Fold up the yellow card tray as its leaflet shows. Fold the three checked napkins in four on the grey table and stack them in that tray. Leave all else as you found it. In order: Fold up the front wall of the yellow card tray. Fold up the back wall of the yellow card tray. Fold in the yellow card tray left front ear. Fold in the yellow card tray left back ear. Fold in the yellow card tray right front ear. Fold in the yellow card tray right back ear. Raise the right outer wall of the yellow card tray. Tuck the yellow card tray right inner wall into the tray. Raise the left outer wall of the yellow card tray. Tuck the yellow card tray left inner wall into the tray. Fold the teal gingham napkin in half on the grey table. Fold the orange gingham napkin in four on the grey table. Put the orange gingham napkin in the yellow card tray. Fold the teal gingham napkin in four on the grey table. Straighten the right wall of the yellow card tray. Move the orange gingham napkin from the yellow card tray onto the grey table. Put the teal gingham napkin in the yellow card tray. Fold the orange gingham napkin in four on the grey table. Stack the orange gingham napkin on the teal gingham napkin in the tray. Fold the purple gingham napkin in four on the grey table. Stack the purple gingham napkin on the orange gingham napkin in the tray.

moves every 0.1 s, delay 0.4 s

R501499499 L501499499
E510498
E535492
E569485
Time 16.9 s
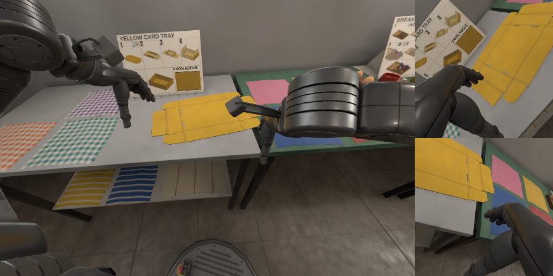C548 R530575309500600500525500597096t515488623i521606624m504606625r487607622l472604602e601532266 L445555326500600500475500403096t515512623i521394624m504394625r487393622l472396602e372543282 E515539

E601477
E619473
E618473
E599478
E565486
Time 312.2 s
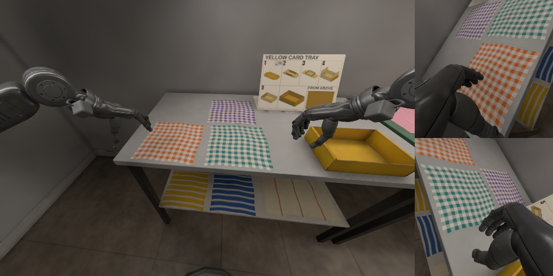C541 R564571325500600500443500582033t514523625i521571625m504571625r487571621l472573609e622527241 L427575335499600499436499423096t515512623i521394624m504394625r488394621l472396602e364542259 E505532

hold
R499501504500501500500r501501500 L506500503500499500500t500499500i500504501m500502500r500502500l500501500
R497503509500502500500t501494500i500506500m500506500r501506500l500506500 L512502508t500494501i500510501m500507500r500508500l500505503
R495505515500503500500r500507500 L520504514500498500500t500488501i500515501m500512500r500513500l500508504
R494507519500504500500 L525504517501497500500t500485501i500512500m500512500r499513500
R493508522500505500500 L530505519501497500500t500487500i500511500m500512500r499513500l500507503
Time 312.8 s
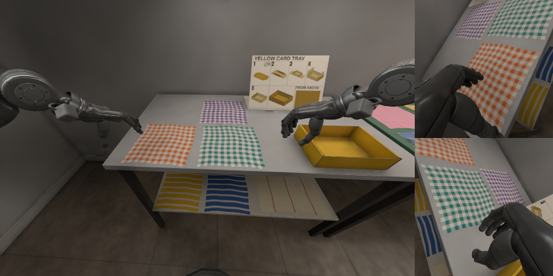C541 R561571328500600500440500580033t514523625i521571625m504571625r487571621l472573609e621527245 L424575333499600499439499421096t515512623i521394624m504394625r488394621l472396602e363542254 E503532

R493508523500505500500 L532505521501496500500t500487500i500512500m500512500r500513500l500506503
R492508524501505500500e486494520 L532505522500496500500t500487500i500511500m500512500r500512500l501511502
R492508525501505500500e485494520 L532505522500496500500t500494500i500505500m500510500r500505500
R492509525501506500500e483495522 L533506522501496500500t500496500i500503500m500505500r500504500l500507500
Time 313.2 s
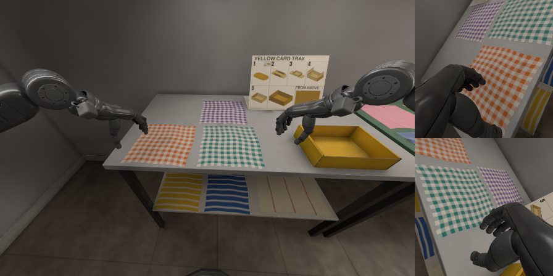C541 R560573332500600500442500582043t515518625i521576625m504576625r488577621l472579609e619526250 L429577337499600499441498420083t515503624i521407625m504403625r488404621l472402606e366540261 E503532

R493509525500506500500e484498521 L533506522501496500500t500502500i500501500m501500500l500505500e526492527
R493509524500505500500e483499521 L532506522501497500500t500496500i500504500m501500500e528493525
R492508525501505500500 L532505522501497500500t500499500i500501500m500502500
R492508524501505500500 L532506521501496499500t500497500i500502500m500501500l500501500
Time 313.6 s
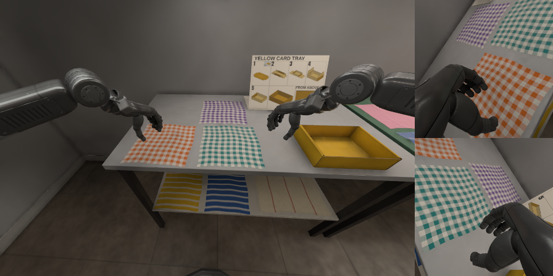C541 R556577343500600500449500586045t515517625i521577625m504577625r487578621l472579609e613524258 L444580347499600498445498416051t515486624i521421625m504420625r487420621l473415609e375538273 E503532

R492508524501506500500 L532506521501496499500t501490499i500504499m500504499
R492508525500506500500 L532505522501496500500t500499500i500499500m500501500
R492509525500505500500 L532505522501497500500
R492508524500505500500 L532505522501496500500e536501520
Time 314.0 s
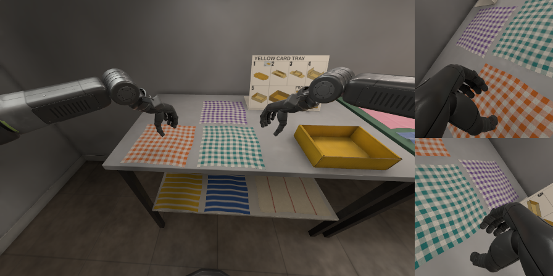C541 R553581354500600500456500590045t515517625i521577625m504577625r487578621l472579609e606523267 L457582356499600499449499414047t515485624i521424625m504421625r487422621l473420609e386535283 E503532

R492509524501505500500 L533506522500496500500e538501518
R492511523501506500500 L533506522501496500500e541502518
R493514522501505500500 L532508522501497500500
R493517519500503500500 L529512521501497500500
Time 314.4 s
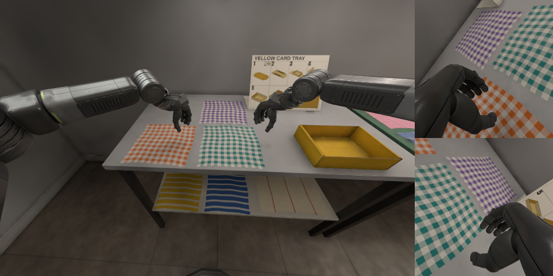C541 R550585364500600499463500593045t515517625i521577625m504577625r487578621l472579609e599525275 L470585365500600499454499411043t515482624i521424625m504423625r487422621l473420609e398535292 E503532

R493519516e482512514 L527517519
R495521512e486513511 L521523515501498500500
R496520509 L515525512
R496517505 L510522508
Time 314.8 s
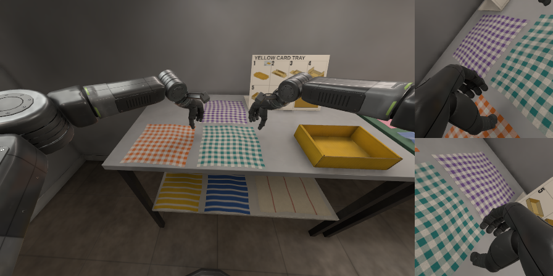C541 R547589373500600500470500595045t515517625i521577625m504577625r487578621l472579609e591528282 L483588374500600500459499409045t515483624i521423625m504423625r487422621l473420609e414536299 E503532

R496512504 L507517506
R498506502 L503509503
hold
hold
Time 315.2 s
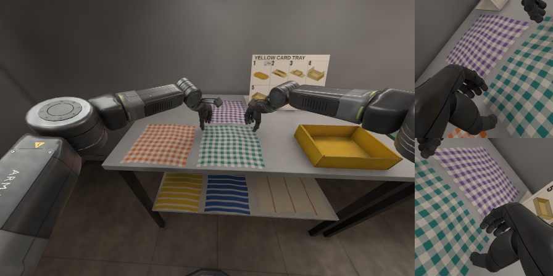C541 R545598379500600499470501596045t515517625i521577625m504577625r487578621l472579609e586533286 L492597381499600500461499408045t515483624i521423625m504423625r487422621l473420609e426542303 E503532

hold
hold
hold
R498498499 L498498499
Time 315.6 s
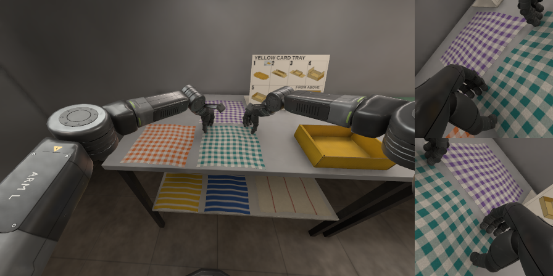C541 R544602381500600500470500595045t515517625i521577625m504577625r487578621l472579609e584536288 L494602383499600500461500408045t515483624i521423625m504423625r487422621l473420609e430545304 E503532

hold
hold
L499499498
hold
hold
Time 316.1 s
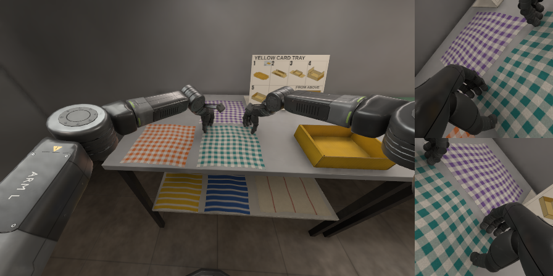C541 R544602381500600500470500596045t515517625i521577625m504577625r487578621l472579609e584536288 L494602383499600500461500408045t515483624i521423625m504423625r487422621l473420609e429545304 E503532

R499499499 L500500499
R499501499 L500501499
R500502499 L500502499
R500503499 L499502499
R500502499 L499502498
R499502498 L499502498
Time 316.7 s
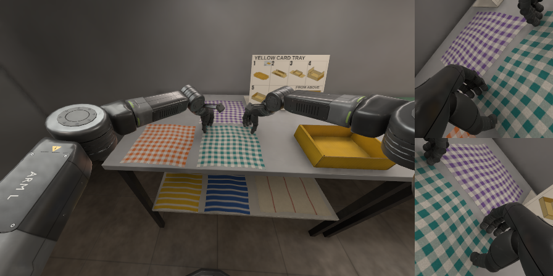C541 R544602381500600500470500596045t515517625i521577625m504577625r487578621l472579609e584536288 L493602383500600500461500408045t515483624i521423625m504423625r487422621l473420609e429545304 E503532

R499502498 L499503499
R499502498 L499503499
R500503499t500499500
L499503499
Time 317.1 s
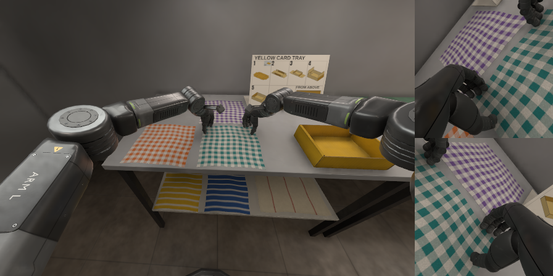C541 R544603381500600500470500596045t515517625i521577625m504577625r487578621l472579609e584537288 L494603383500600500461500408045t515483624i521423625m504423625r487422621l473420609e429546304 E503532

Rm501500500
hold
Rt499499499
Rt499503499i500497500m500498500r500498500l500496500 Lt500498500i500503500m500502500r500502500l500503500
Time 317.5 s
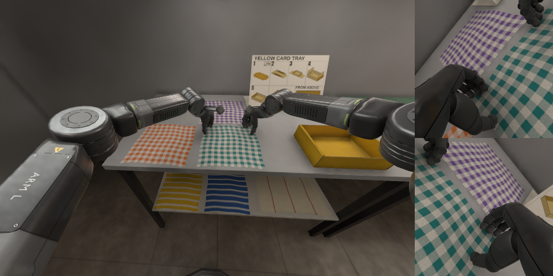C541 R544604381500600500470500596045t515517625i521577625m504577625r487578621l472579609e584537289 L494604383500600501461501408045t515483624i521423625m504423625r487422621l473420609e429547304 E503532

Rt499505500i500495500m500495500r500495500l500493500 Lt500495500i500505500m500505500r500505500l500505500
Ll500505500
R500503498t500504500i500495500m500496500r500496500l500494500 Li500505500m500505500r500505500l500505500
Rt501504500i500495500m500496500r500496500l500495500 L499504498t500496500i500505500m500505500r500505500l500505500
Rt501504500i500495500m500496500r500496500l500495500 L499504499499500500500t500496500i500505500m500505500r500505500l500505500
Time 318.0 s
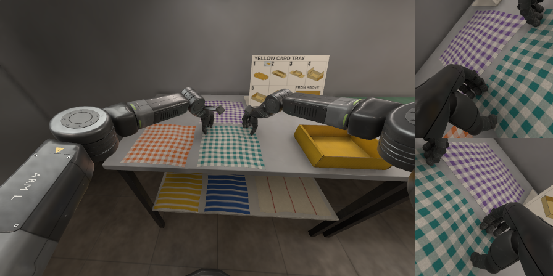C541 R544604381499600500470500596043t515518624i521576625m504576625r487577621l472577609e584537289 L494604384500600501461500408044t515483624i521424625m504424625r487423621l473422609e430547304 E503532

Rt500504500i500495500m500496500r500496500l500495500 Lt500496500i500506500m500505500r500505500l500505500
Rt500504500i500494500m500496500r500496500l500495500 Lt500495500i500506500m500505500r500505500l500505500
R500504498t500504500i500494500m500496500r500496500l500495500 Lt500495500i500506500m500505500r500505500l500505500
Rt500504500i500494500m500496500r500496500l500496500 L498503498t500495500i499507500m500505500r500505500l500505500
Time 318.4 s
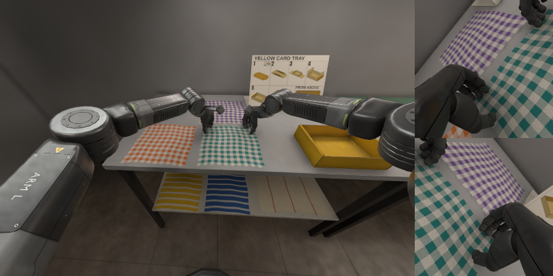C541 R544604381499600500470500595034t515522624i521571625m504570625r487571621l472569609e584537289 L494604384500600501461501408035t515479624i521428626m504431625r487430621l473428609e430547304 E503532

R501504498t500505500i500493499m500496500r500496500l500496500 L498504498t500495500i499507499m500505500r500505500l500505500
Rt500505500i500493499m500496500r500496500l500496500 Lt500495500i499508499m500505500r500505500l500505500
Rt500505500i499493499m500496500r500496500l500496500 Lt500495500i500508499m500505500r500505500l500505500
Rt500505500i499495500m500496500r500496500l500496500 Lt500495500m500505500r500505500l500505500
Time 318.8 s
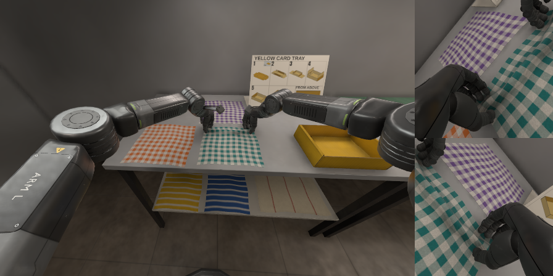C541 R544604381499600500470499595026t515525624i521567626m504566625r487567621l472564609e584537289 L494604384501600500461501408026t515475624i522432626m504436625r488435621l472434609e430547304 E503532

Rt500504500i500496500m500496500r500496500l500496500 Lt500495500i500505500m500505500r500505500l500505500
Rt500505500i500496500m500495500r500496500l500496500 Lt500495500i500505500m500505500r500505500l500505500
Rt500505500i500495500m499495500r500496500l500496500 Lt500495500i500505500m500505500r500505500l500505500
Rt500505500i500495500m499495500r500496500l500496500 Lt500494500i500505500m500505500r500505500l500505500
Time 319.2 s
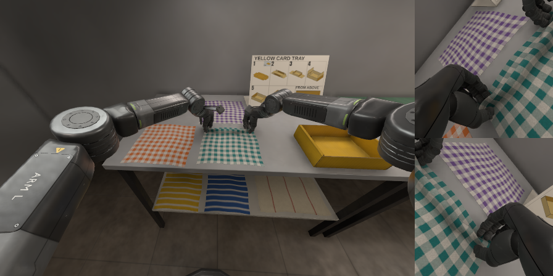C541 R544604381499600500470500596014t515531624i521559625m504560625r487561621l472558609e584537289 L494604384500600500461500408012t515469624i521441625m504443625r487442621l472441609e430547305 E503532

Rt500505500i500495500m500495500r500495500l500495500 Lt500494500i500506500m500505500r500505500l501505500
Rt500505500i500494499m500494500r500495500 Lt500493500i500506499r500504500
Rt500506500i500494499m500494500r500495500 L498504499t500492498m500503499
R500504498t500510497i499494498m500496498r500494500 Lt501484495i499508497m500505498
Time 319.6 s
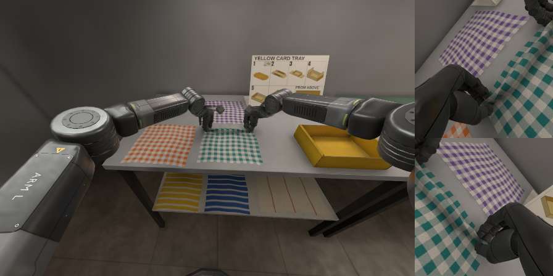C541 R544604381499600500470500596004t515536625i521555626m504555625r487556621l472553609e584538289 L494604384500600500461500408002t515464625i521446626m504449626r487448622l472447609e430547304 E503532

R501504498t502525490i498486495m501493496 L498504499t502478492i498512496m500507497
Rt504537481i497479490m501489494 Lt502478491i498512495m500507496
Rt505539478i497476488m501488493
hold
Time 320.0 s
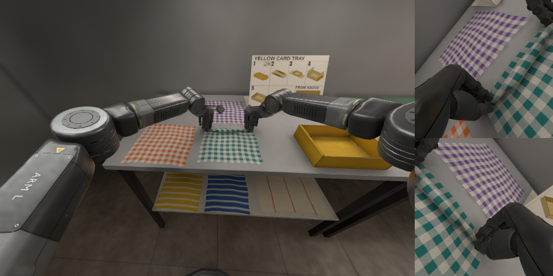C541 R544603382499600500470499595000t516538626i522551626m503551626r487550621l472549609e584537289 L494603384500600500461500408000t515463626i522449626m504451626r487453622l473451609e430547305 E503532

Rm503490495
hold
hold
L497504499
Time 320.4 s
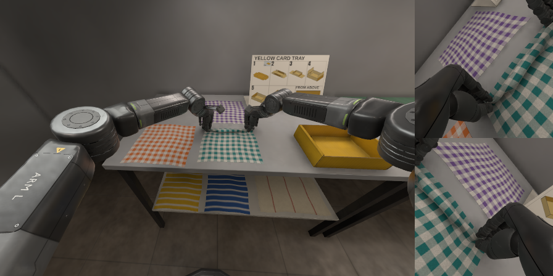C541 R544604381499600500470500595000t516541624i522552626m502549625r487547621l472549609e584537289 L494603384500600500461500408000t515463625i521450625m503452625r487453622l473451609e430547304 E503532

Rt504538479
R501504498
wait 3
L497505499
hold
hold
L497504499
hold
R500504498500500499500
hold
hold
R501504499
hold
